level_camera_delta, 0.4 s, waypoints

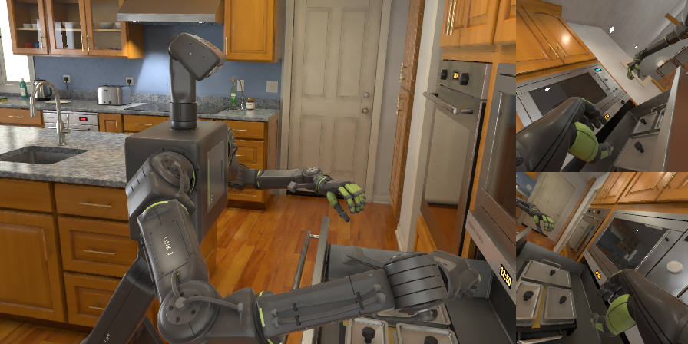R 305 391 638, 28 87 40, 59 -49 65, 31, tips 15 24 124, 21 69 125, 4 70 125, -13 71 122, -28 73 109. L 280 453 1196, 37 64 -68, -25 77 59, 31, tips 15 -24 125, 21 -70 125, 4 -70 125, -12 -70 122, -28 -72 109. Base. Camera 1487, 1 27 96, 100 -2 0

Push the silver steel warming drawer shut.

R498430474518511502501t500500499i500500500m500500500r500500500l500501500 L420500550484490491499t500500500m500499500r500500500l500500500 B500500500
